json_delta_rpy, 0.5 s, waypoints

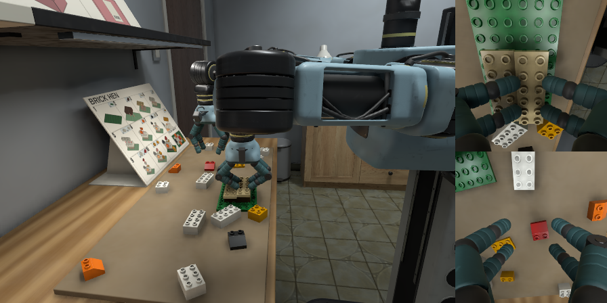R 502 -98 895, 0 0 -100, 99 -11 0, 47, tips 18 -31 131, 19 32 131, -19 31 131, -19 -32 131. L 378 58 838, -1 -1 -100, -99 -10 1, 20, tips 19 18 108, 19 -18 108, -19 -18 107, -19 18 108. Base. Camera 285 691 1157, 19 -93 -32, -98 -19 -4

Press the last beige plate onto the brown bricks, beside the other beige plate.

{"right": {"grip": 0.41, "thumb": {"thumb_x": 0.0, "thumb_y": -0.5, "thumb_z": 0.0}, "index": {"index_x": 0.0, "index_y": -0.4, "index_z": 0.0}, "middle": {"middle_x": 0.0, "middle_y": -0.1, "middle_z": 0.1}, "ring": {"ring_x": 0.0, "ring_y": 0.1, "ring_z": 0.5}}, "left": {"position": {"x": -0.2, "y": 0.3, "z": 0.3}, "grip": 0.22, "thumb": {"thumb_x": 0.0, "thumb_y": 3.0, "thumb_z": 0.1}, "index": {"index_x": 0.0, "index_y": -3.0, "index_z": 0.1}, "middle": {"middle_x": 0.0, "middle_y": -3.0, "middle_z": 0.0}, "ring": {"ring_x": 0.0, "ring_y": 3.0, "ring_z": 0.1}}}
